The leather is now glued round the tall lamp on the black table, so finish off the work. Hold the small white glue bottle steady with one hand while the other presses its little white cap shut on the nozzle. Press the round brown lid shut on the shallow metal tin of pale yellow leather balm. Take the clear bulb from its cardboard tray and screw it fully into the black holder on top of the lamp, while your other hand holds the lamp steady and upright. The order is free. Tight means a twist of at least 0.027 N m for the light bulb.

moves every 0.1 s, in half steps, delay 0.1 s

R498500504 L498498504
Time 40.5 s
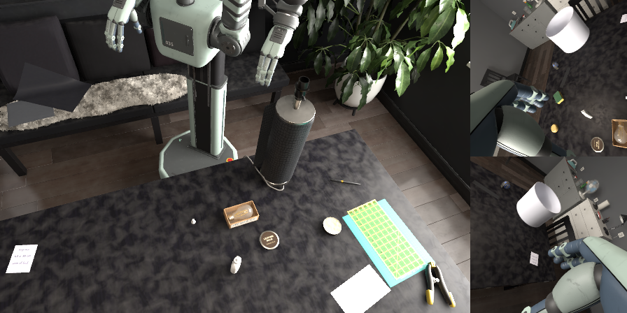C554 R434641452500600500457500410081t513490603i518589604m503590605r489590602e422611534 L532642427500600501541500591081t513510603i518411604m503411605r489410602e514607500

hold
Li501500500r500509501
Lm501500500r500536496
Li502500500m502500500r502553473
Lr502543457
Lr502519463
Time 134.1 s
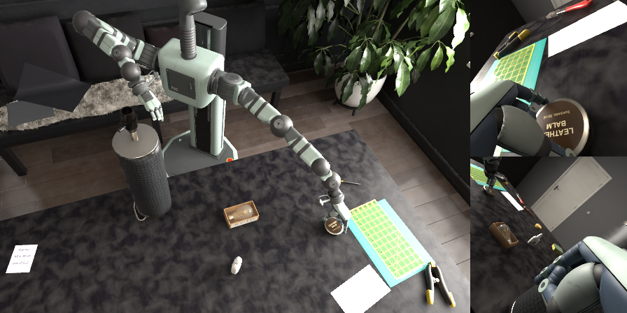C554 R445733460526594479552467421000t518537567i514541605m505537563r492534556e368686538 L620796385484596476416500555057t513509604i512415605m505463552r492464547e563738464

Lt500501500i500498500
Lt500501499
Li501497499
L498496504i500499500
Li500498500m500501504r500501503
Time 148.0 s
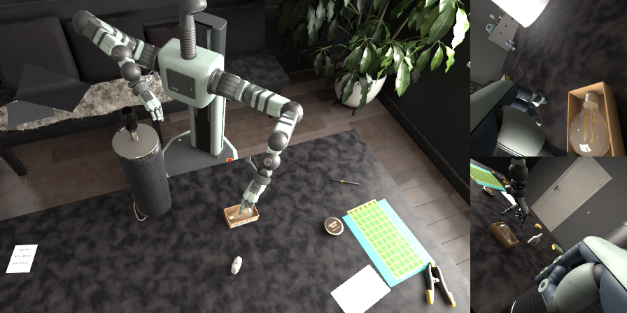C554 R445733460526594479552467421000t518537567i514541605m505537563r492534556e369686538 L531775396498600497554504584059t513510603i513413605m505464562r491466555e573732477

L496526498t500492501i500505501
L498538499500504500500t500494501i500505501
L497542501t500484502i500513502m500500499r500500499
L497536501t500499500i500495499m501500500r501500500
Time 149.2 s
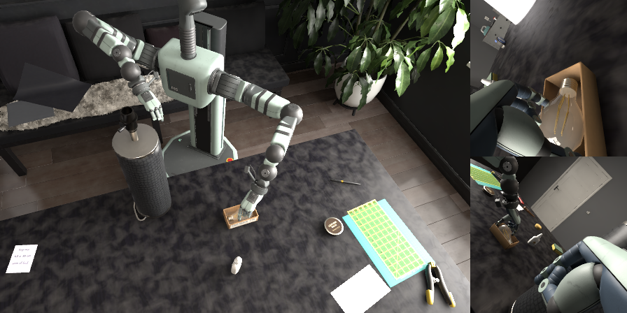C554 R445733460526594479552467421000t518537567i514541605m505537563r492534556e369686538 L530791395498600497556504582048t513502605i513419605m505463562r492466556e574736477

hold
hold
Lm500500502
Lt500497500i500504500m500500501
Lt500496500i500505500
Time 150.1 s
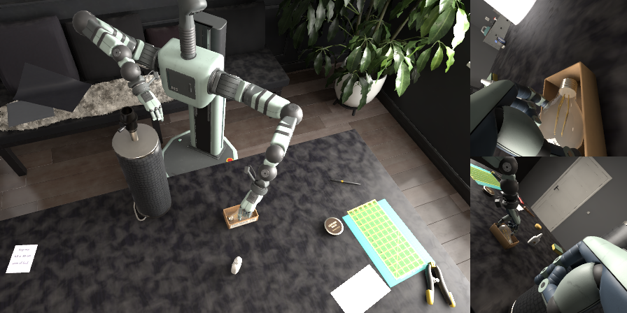C554 R445733460526594479552467421000t518537567i514541605m505537563r492534556e369686538 L530791395498600497556504582041t513497605i512422605m505464561r492466556e574736477

Lt499500500i501502500
Lt500496500i501507500m500500501r500500499
Lt500491500i501511500m500500498r500500497
Lt501489500i501511501
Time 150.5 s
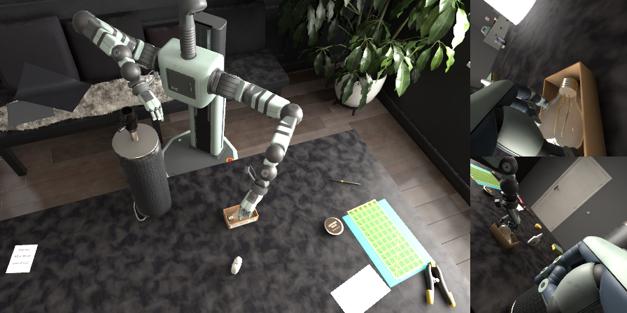C554 R445733460526594479552467421000t518537567i514541605m505537563r492534556e369686538 L530791395498600497556504582039t513496605i513425605m505464560r492466554e574736477

Lt501487499i501512500m500500497r500500498
Li500513500r500500498
Lm500500497r500500498
Lt501489500r500500498
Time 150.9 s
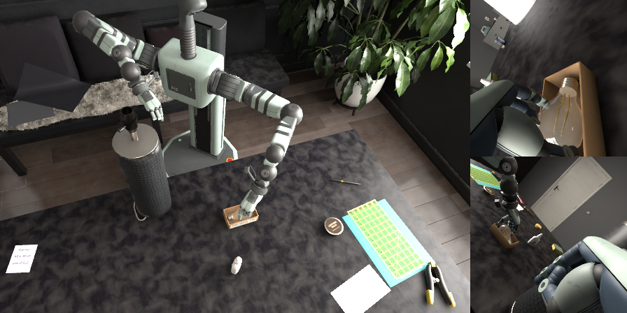C554 R445733460526594479552467421000t518537567i514541605m505537563r492534556e369686538 L530792395498600497556504582038t513494604i512425605m505464557r492466551e574736477

hold
L501498503m500500498r500500498
L501492503
L499486502
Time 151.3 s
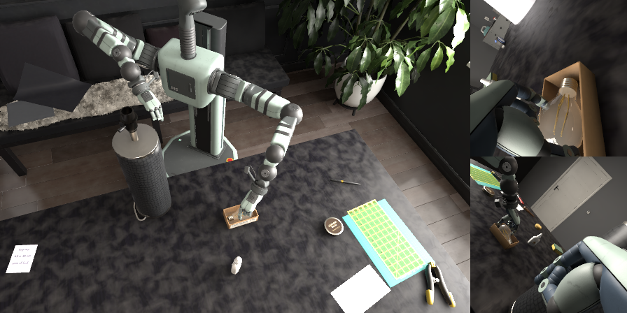C554 R445733460526594479552467421000t518537567i514541605m505537563r492534556e369686538 L531791395498600497556503583038t513495605i512425605m505463555r492466549e574736477

L499476502t500488500i501512500m500499498r500499498
L498472504
L498470504
L498478504
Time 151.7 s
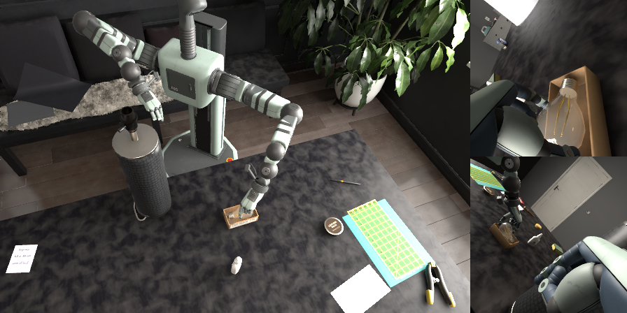C554 R445733460526594479552467421000t518537567i514541605m505537563r492534556e369686538 L530787395498600497556504582039t513495605i512425605m505463553r492465547e574735477

L499488502r500499499
hold
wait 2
R498496504 L499496502
R498490504e501492498 L499490502e499490497
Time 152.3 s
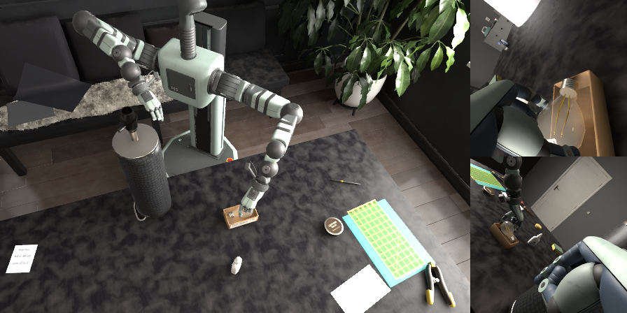C554 R445733460526594479552467421000t518537567i514541605m505537563r492534556e369686538 L530785395498600497556504582039t513495605i512425605m505462553r492464547e573734477

R499480502e502482496 L500478504e499480497
R501470503e500470496 L500468504e498468499
R500462504e500462496 L501462503e499460497
R498454504e501456498 L499454502e497454496
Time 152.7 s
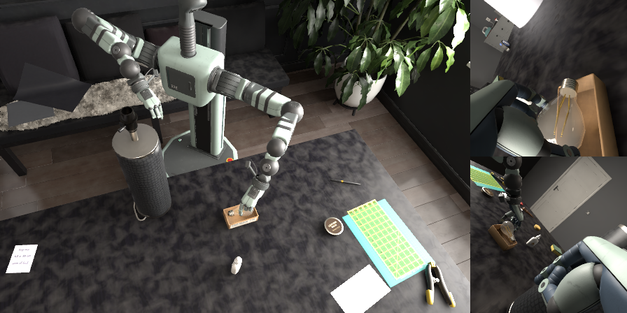C554 R445729460526594479552467421000t518537567i514541605m505537563r492534556e369683538 L531782395498600497556504582039t513495605i512425605m505462553r492464547e573731477

R498448504e502454501 L498446504e497452496
R499446502e504454502 L498442504e497452496
R499450502e503456499 L498448504e497454496
R499456502e501458498 L499454502e497456496
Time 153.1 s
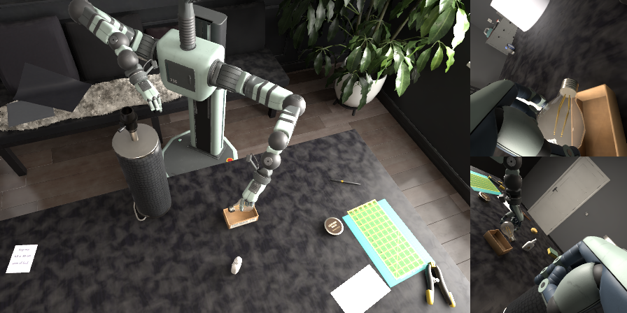C554 R445717460526594478552467421000t518537567i514541605m505537563r492534556e369671539 L530770395498600497556504582039t513495605i512425605m505462553r492464547e573719477

R498460504e500460496 L499460502e499458497
R498460504e499460497 L501458503e499456497
R498456504e501458498 L501456503e498456499
R500456504e502458496 L498456504e499456497
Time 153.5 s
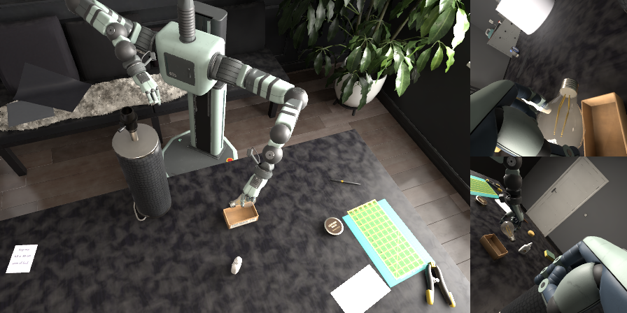C554 R445710460526594479552467421000t518537567i514541605m505537563r492534556e369664539 L531762395498600497556503582039t513495605i512425605m505462553r492464547e573712477

R500456504e502458496 L498456504t502488500e499456497
R499458502e500458496 L499456502e499456497
R499456502e502458496 L501454503e499454497
R498458504e501458498 L500456504e499456497
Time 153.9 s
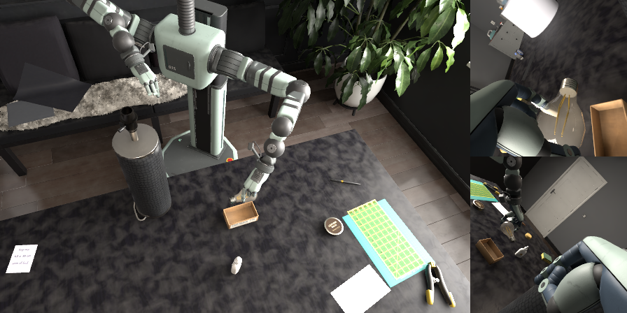C554 R445699460526594479552467421000t518537567i514541605m505537563r492534556e369653539 L531752395498600497556504582039t514495605i512425605m505462553r492464547e573701477

R498456504e501458498 L498454504e499456497
R498454504e501458498 L498454504e497456496
R498458504e500460496 L499456502e497456496
R498458504e500458496 L499456502e499456497
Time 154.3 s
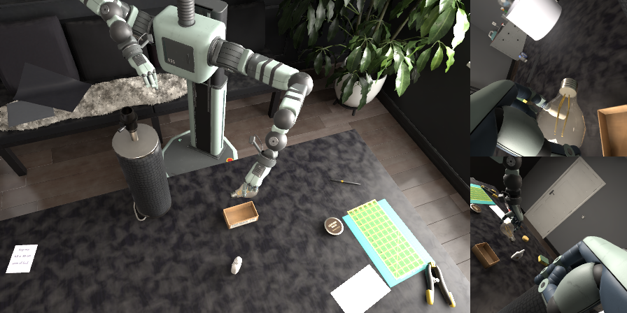C554 R445690460526594479552467421000t518537567i514541605m505537563r492534556e369644539 L530743395498600497556504582039t514495605i512425605m505462553r492464547e573692477

R498456504e502456496 L498454504e499454497
R500454504e502456496 L500454504t500488499e498454499
R500454504e502456496 L500452504e499454497
R498454504e502456496 L498454504e497454496
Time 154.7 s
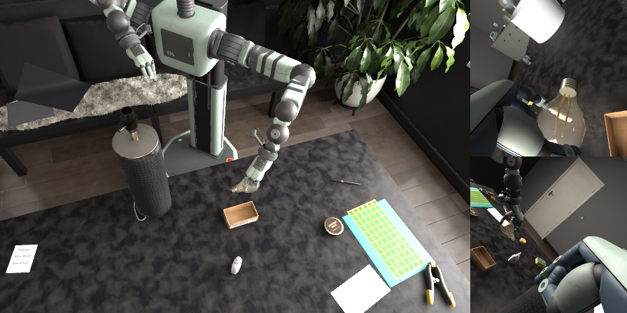C554 R445681460526594479552467421000t518537567i514541605m505537563r492534556e369635539 L531734395498600497556504582038t514495605i512425605m505462553r492464547e573683477

R499456502e502456496 L498456504e497454496
R499462502e500460496 L499460502e499456497
R498470504e499462493 L499466502e499458497
R498480504e498474495 L498478504e499470497
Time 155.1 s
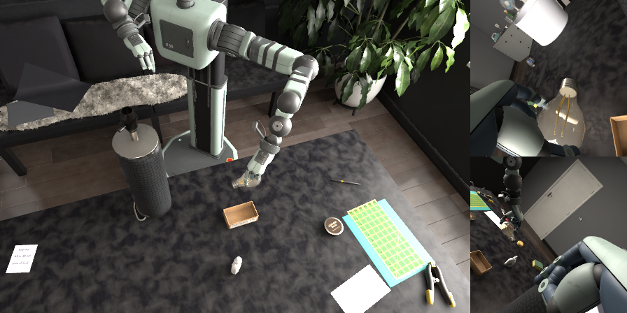C554 R445673460526594479552467421000t518537567i514541605m505537563r492534556e369626538 L531725395498600497556504582038t514495604i512425605m505462553r492464547e573674477

hold
L500496504
hold
R500496504
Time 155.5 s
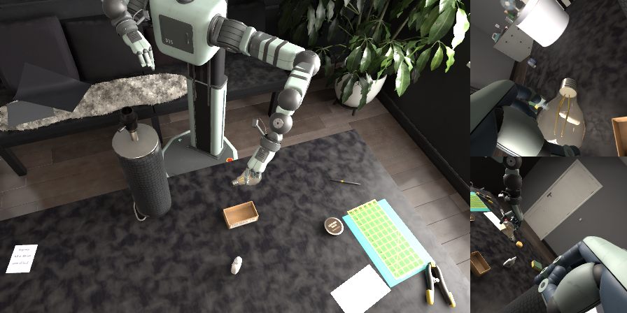C554 R445671460526594479552467421000t518537567i514541605m505537563r492534556e369624538 L530724395498600497556503583038t514495604i512425605m505462553r492464547e574673477

hold
L496494503
R496498500502500496500 L485482499502506496500
R492500494502502492500 L469468495504514493500
R486504488504504488500 L451450491505522491500
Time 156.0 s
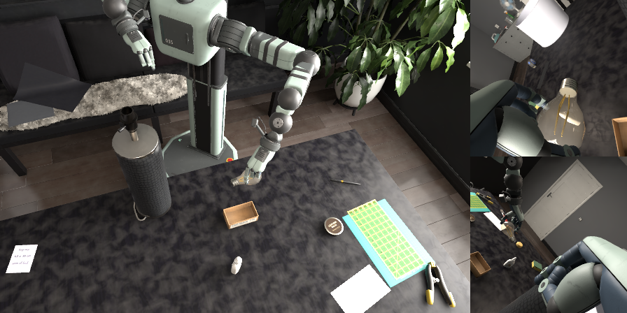C554 R445671460527594479552467421000t518537567i514541605m505537563r492534556e368625538 L530723395499600497558503582038t514495604i512425605m505462553r492464547e573671476

R481504484506504485500 L437436488505528487500
R481504481506504483500 L427424485504532484500
R480504478507506481500 L424420486502534483500
R479506476506506480500 L423416488497532483500t499488500
